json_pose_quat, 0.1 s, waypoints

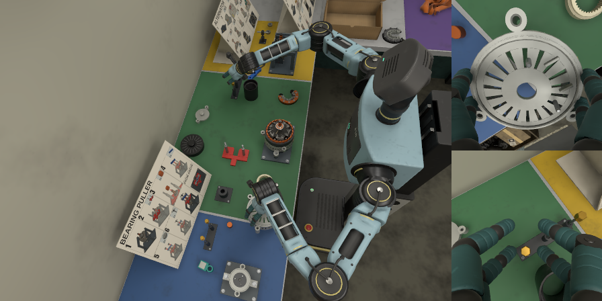R 645 -366 145, 52 -33 -79, -54 -84 0, 25, tips 19 -21 131, 19 21 131, -19 21 131, -19 -21 131. L 384 257 120, 2 0 -100, -67 -74 -1, 112, tips 20 67 130, 19 -68 130, -19 -69 129, -19 68 130. Base. Camera 333 563 1198, 21 -43 -88, -97 -22 -12
{"right": {"position": [0.645, -0.366, 0.145], "rotation": [0.093, 0.907, -0.263, 0.314], "gripper": 0.025, "thumb": [0.019, -0.021, 0.131], "index": [0.019, 0.021, 0.131], "middle": [-0.019, 0.021, 0.131], "ring": [-0.019, -0.021, 0.131]}, "left": {"position": [0.384, 0.257, 0.120], "rotation": [0.001, -0.933, 0.360, -0.010], "gripper": 0.112, "thumb": [0.020, 0.067, 0.130], "index": [0.019, -0.068, 0.130], "middle": [-0.019, -0.069, 0.129], "ring": [-0.019, 0.068, 0.130]}, "base": [0.000, 0.000, 0.000]}

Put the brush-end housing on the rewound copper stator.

{"right": {"position": [0.646, -0.366, 0.145], "rotation": [0.092, 0.908, -0.265, 0.310], "gripper": 0.026}, "left": {"position": [0.381, 0.164, 0.180], "rotation": [-0.001, -0.852, 0.523, -0.006], "gripper": 0.105, "thumb": [0.019, 0.028, 0.134], "index": [0.019, -0.004, 0.130], "middle": [-0.019, -0.009, 0.131], "ring": [-0.019, 0.004, 0.129]}, "base": [0.001, 0.000, 0.001]}
